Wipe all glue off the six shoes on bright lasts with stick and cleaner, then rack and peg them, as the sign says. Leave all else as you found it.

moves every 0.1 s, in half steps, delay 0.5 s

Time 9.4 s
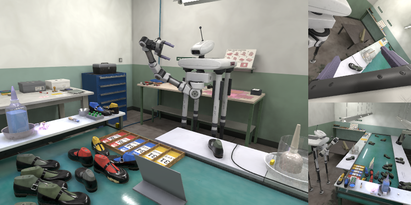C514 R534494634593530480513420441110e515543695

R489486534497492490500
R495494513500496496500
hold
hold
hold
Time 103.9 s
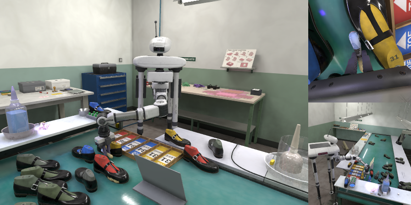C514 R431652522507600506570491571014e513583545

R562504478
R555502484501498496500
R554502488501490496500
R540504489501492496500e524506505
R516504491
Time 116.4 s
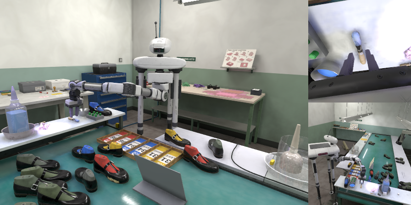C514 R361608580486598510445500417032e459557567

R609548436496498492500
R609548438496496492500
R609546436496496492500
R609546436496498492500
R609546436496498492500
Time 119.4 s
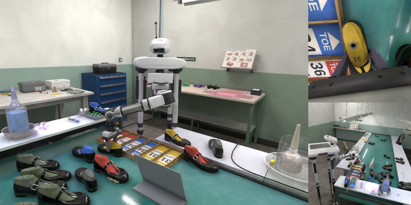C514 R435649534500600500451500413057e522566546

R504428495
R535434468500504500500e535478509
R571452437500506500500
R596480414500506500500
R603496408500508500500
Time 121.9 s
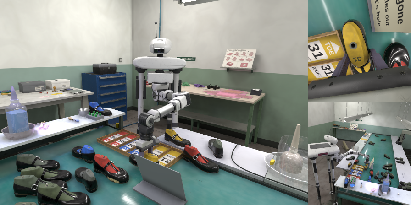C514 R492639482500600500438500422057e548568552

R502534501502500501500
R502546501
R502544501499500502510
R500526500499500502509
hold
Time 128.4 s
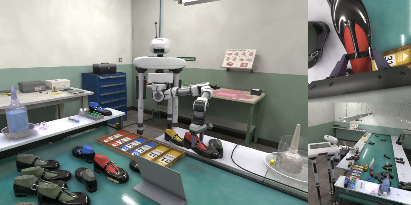C514 R565623510500600500428500431064e593559595

R476494628502492501500
R481496630502492501500
R489496631502494501500
R496502629502494501500
R505530613500494500500
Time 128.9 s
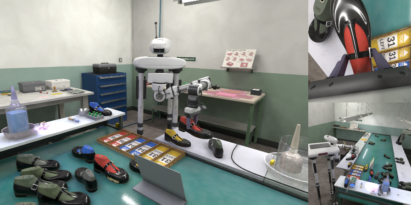C514 R560608535501600500431500427064e597550615

R510564593500494500500
R509594561e499554559
R503604531
R500590511
R499564502
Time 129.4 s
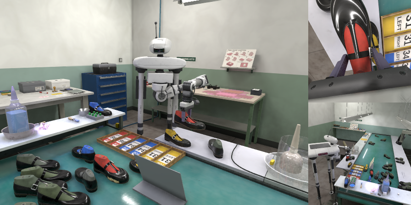C514 R557608568501600500436501423064e599550644

R500532500
hold
hold
hold
hold
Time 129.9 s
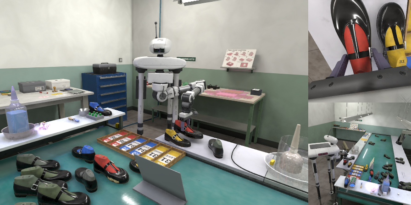C514 R559630579500600501437501422064e600562658

R500510500
R502524501500498500510
R500520500500498500509
R501506498
hold
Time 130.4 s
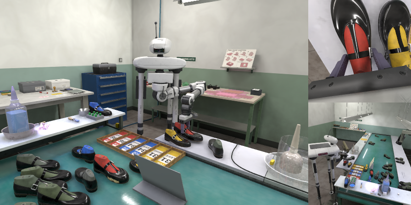C514 R559635579500600500437501422064e600564658

hold
hold
hold
hold
hold
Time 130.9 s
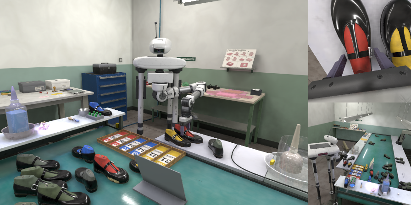C514 R559638578501600500438501421074e601565657

hold
hold
R500464500
R500426500
R500396500
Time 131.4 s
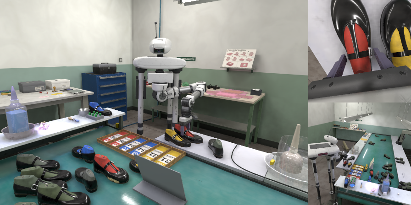C514 R559638578501600500438501421073e601565657

R500384500
R494372500500504500500e485450507
R478372500500510500513e487454495
R449386500500522500500
R417408499502536501500
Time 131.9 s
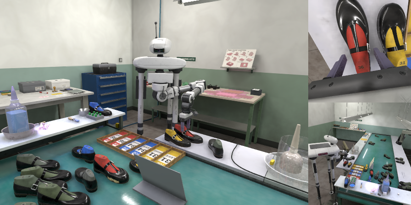C514 R559628578501600500438501421073e600562658

R389440499502550501500
R374470500502558501500
R365490501500560500500e509490367
R363500500499560502500e501496344
R363504500501562503500e479482338
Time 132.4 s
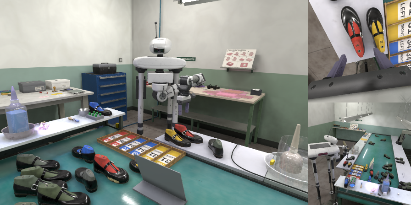C514 R552598579501600500430500429073e596549658

R363502500502562501500
R363502502502562501500
R363502502499562502500
R362504504499562502500
R363504506499562502500e386472370
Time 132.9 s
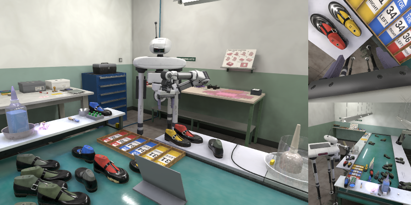C514 R520592579501600499404501471086e597542630

R367502512501560503500e381514357
R374502517501560503500e372558345
R373504525499562502500e353586346
R370504533499562502500e337572381
R371504541500564500500e336536426
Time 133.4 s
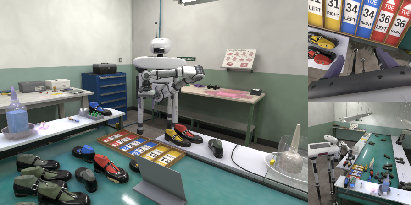C514 R485593580501600499403502526086e577530593

R374504547500564500500e342508460
R375504554499564502500e347502481
R378502559499564502500
R382502565499564502500
R386502570501564503500
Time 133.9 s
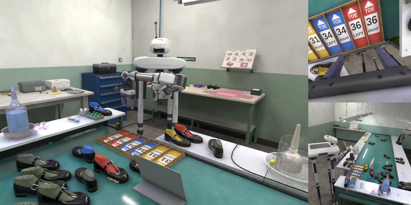C514 R452593586500600500431500572086e541542557

R390504576501562503500
R393504580500562500500
R396502583500560500500
R401502582501558503500
R416502569501548503500
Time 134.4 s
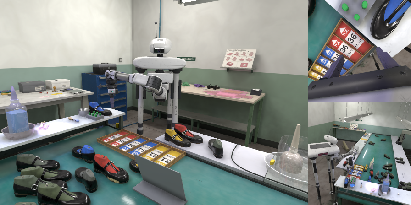C514 R421594602501600499481501598086e501544553

R439502550499536502500
R464500527499520502500
R486498510501508503500
hold
hold
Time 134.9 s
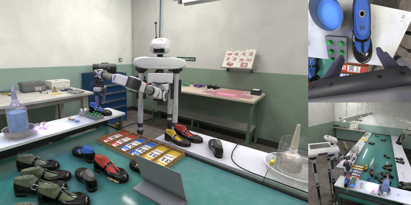C514 R397595621501600500530500596086e467547565

R501532498
R501564498
R499576497
R498564499500500500460
R500540500500500500460
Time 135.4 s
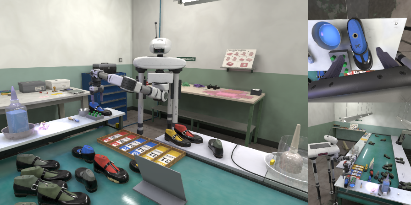C514 R389595628500600500546500589086e458548571

R500520500500500500460
R500506500500500500460
R500502500500500500460
R501500498500500500490
R500500500500500500490
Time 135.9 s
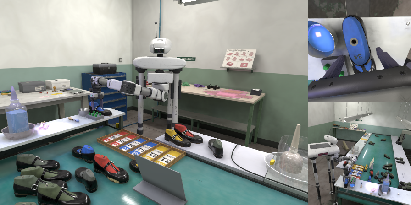C514 R389610628500600500546500589086e458554569

R500500500500500500490e498506499
Re498506499
hold
hold
hold
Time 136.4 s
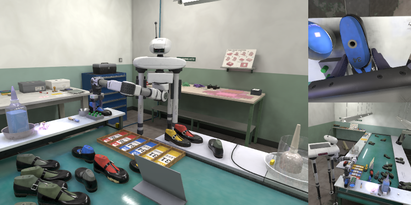C514 R389611628500600501546499589062e458555569

R500472500
R503442497500496500500
R518418481500478500500
R536416462500456500500
R555440439500434500500
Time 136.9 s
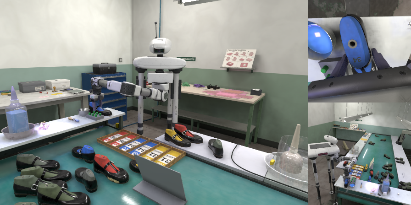C514 R389611628500600500546500589062e457556569

R569470425500416500500
R576494417498408499500e594500448
R577502415499406497500e594514450
R573506414501408498500e598506460
R568506415500406500500e604486473
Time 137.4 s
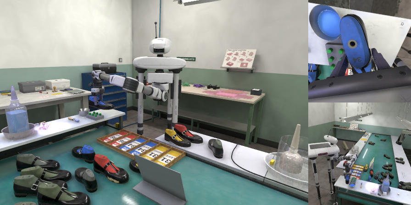C514 R393596623500600501526499597062e463549567

R561506412500406500500e596498476
R554506407500406500500e586518477
R547508402501408498500e577516484
R544508401501408498500
R536506398500406500500
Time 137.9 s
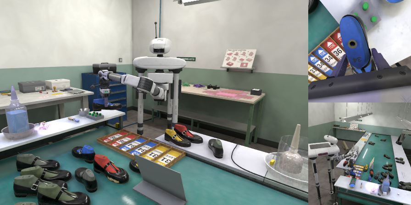C514 R412595601500600501447499585062e487546556

R530504396500406500500
R524506391500408500500e540504500
R520512390498408499500e529528492
R519528392500408500500e521530491
R518548396500412500500e515522493
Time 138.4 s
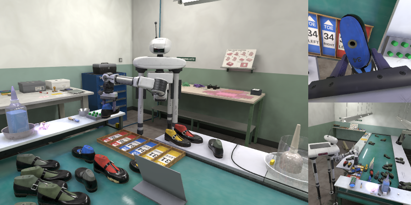C514 R424598576500600500401499517062e510547551

R515578414500428500500
R511606438500448500500
R506622468500472500500
R502622488498488499500e493542489
R499600502e495536492
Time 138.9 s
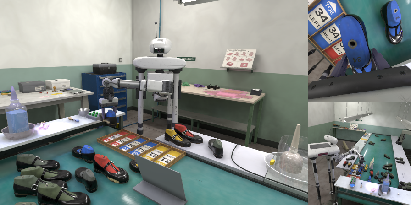C514 R429602551500600500417500444062e520550550

R499570504499502502500e496530494
R499536504e497518497
hold
hold
hold
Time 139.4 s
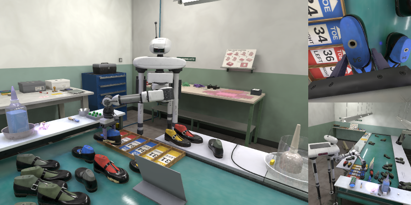C514 R432632537501600499447500415062e521560547

hold
hold
R499514502
R497532501502500501500
R497544501
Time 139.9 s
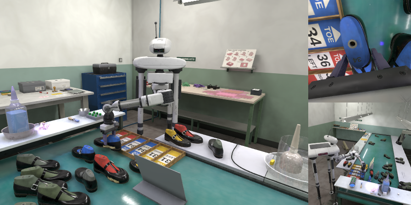C514 R432639537500600499446499416062e521564546

R498542499499500502510
R499528502499500502509
hold
hold
hold
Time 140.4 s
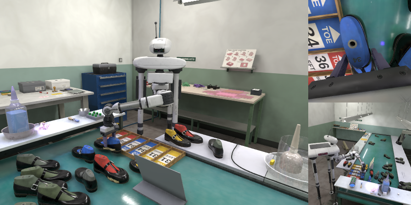C514 R432642537500600500446500416062e520566546

hold
hold
hold
R500464500
R502430494
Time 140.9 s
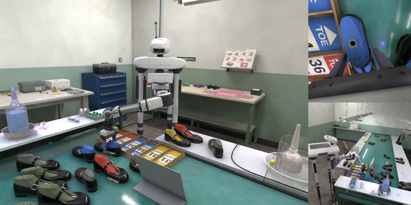C514 R431648537499600500446499416071e520569546

R506410468500498500500
R513418437501498498517
R518444400501496498500
R523474376
R525498364500496500500
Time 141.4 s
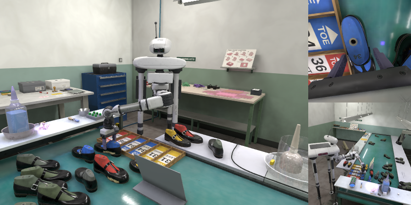C514 R431644537499600500446499416071e520568546

R526506362
R525508364498498499500
R525510371498496499500
R519508392
R514506422
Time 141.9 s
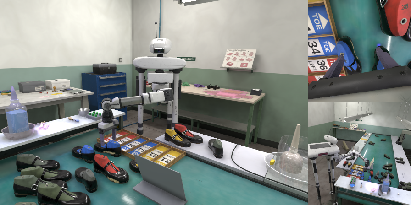C514 R435629515500600500448500414088e520562547

R507504458
hold
hold
hold
R499518497
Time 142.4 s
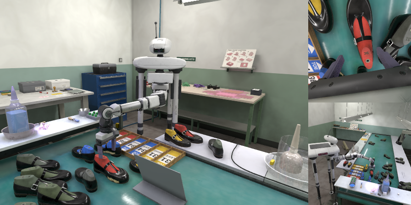C514 R440631484499600501451501413088e508568546

R499540497
R497560497
R499564497
R498556499
R500540500500502500460
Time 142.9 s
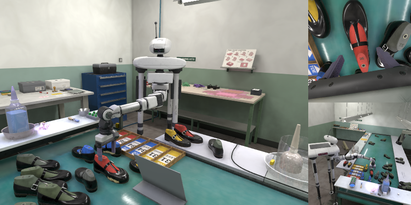C514 R441631480500600500451500413088e504570546

R498522499500502500460
R500512500500500500460
hold
R502502501500500500460
R498500499500500500460
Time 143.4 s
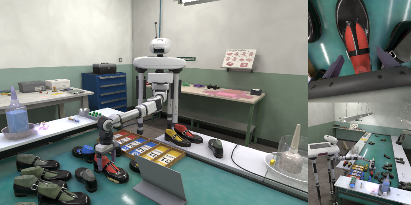C514 R441645480500600500451500413088e502576546

R498498499498500499490
R498498499498500499490
R501498498500500500490
hold
hold
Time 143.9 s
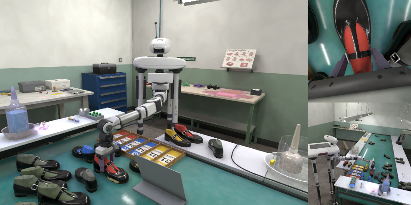C514 R441648480500600500450500413064e502578546

hold
hold
hold
R500490500
R500476500
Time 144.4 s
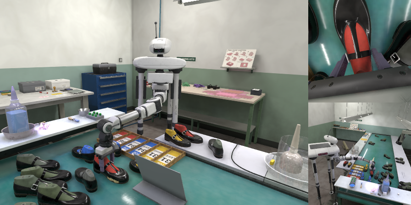C514 R441648480500600500450500413064e502578546

R500450500
R500424500
R502390501
R509372504
R533370515500502500500
